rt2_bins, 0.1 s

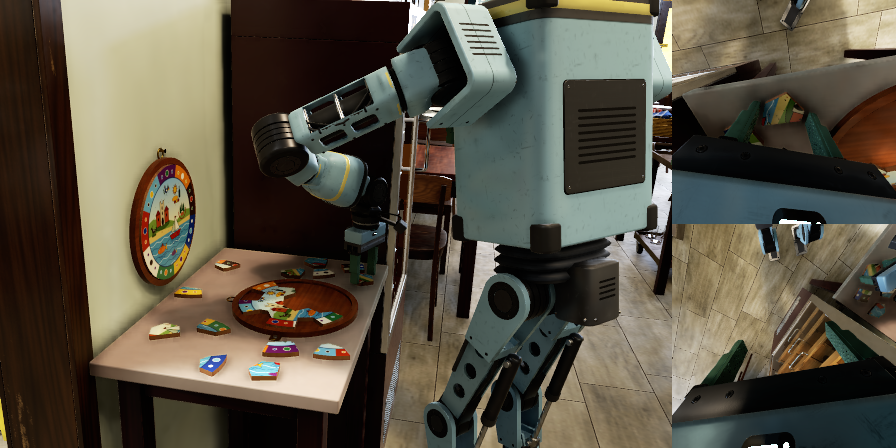R 286 -89 330, 0 0 -100, 0 100 0, 110. L 272 226 21, 0 0 -100, -40 92 0, 64. Base. Camera -837 1025 569, 80 -52 -30, -53 -85 4

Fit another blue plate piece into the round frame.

0 128 128 128 128 128 128 0 128 128 127 128 128 129 106 128 128 128
